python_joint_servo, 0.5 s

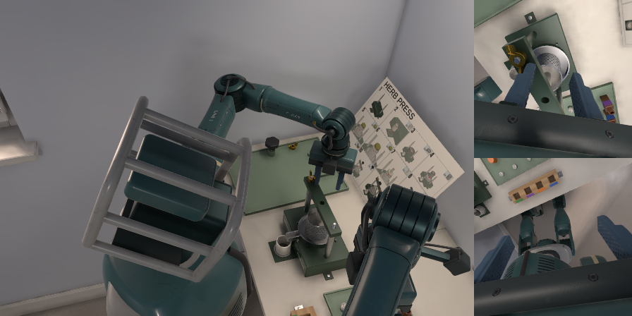R joints 157 31 -112 94 -34 103 -122, 327 -132 511, 0 0 -100, 0 -100 0, 110. L joints 92 74 -85 113 -87 96 -75, 400 347 215, 1 -1 -100, 91 -41 1, 46. Torso joints 409. Base. Camera 121 -436 1151, 3 69 -73, 100 -6 -1
right.servo_j([2.736, 0.536, -1.960, 1.639, -0.592, 1.803, -2.123])
right.gripper.move(0.110)
left.servo_j([1.603, 1.290, -1.477, 1.974, -1.515, 1.669, -1.308])
left.gripper.move(0.046)
torso.move(0.409)
base.move(0.000, 0.000, 0.000)

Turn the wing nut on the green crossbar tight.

right.servo_j([2.734, 0.532, -1.960, 1.636, -0.592, 1.803, -2.124])
left.servo_j([1.589, 1.400, -1.463, 2.046, -1.509, 1.668, -1.343])
